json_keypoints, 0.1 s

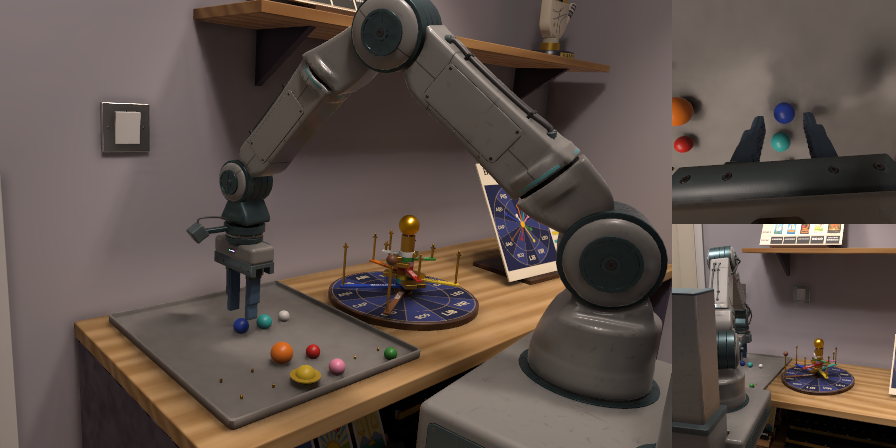R 597 118 52, 0 0 -100, 100 -8 0, 43. Base. Camera -127 722 423, 64 -74 -22, -75 -66 6
{"arm": {"points": [597.3, 117.8, 172.0, 566.1, 120.4, 52.0, 628.6, 115.6, 51.9]}, "base": [0.0, 0.0, 0.000]}

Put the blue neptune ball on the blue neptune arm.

{"arm": {"points": [597.9, 119.7, 148.2, 566.8, 122.3, 28.2, 629.2, 117.6, 28.2]}}
